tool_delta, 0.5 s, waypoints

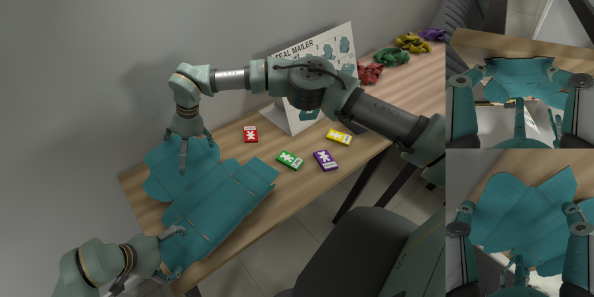R -131 574 520, -14 99 -3, 82 10 -56, 142, tips 0 -85 146, 71 41 146, -71 41 146. L -157 645 244, 39 81 43, -91 27 32, 84, tips 0 49 146, 41 -28 146, -44 -25 147. Base. Camera 675, -3 74 67, 100 4 0

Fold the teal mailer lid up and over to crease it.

R476578404478500500500t500506502i500500500m500500500 L507501512501500498505t500505501i504505502m500499500 B500500500
